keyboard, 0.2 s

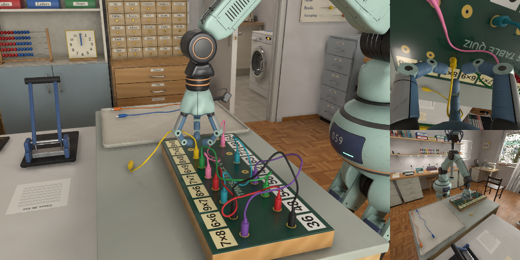R 5 352 795, -1 100 0, 0 0 -100, 28, tips 0 -22 132, 19 11 132, -19 11 133. Base. Camera 436, 0 37 93, 100 0 0

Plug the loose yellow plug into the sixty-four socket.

> a1 r34 q1
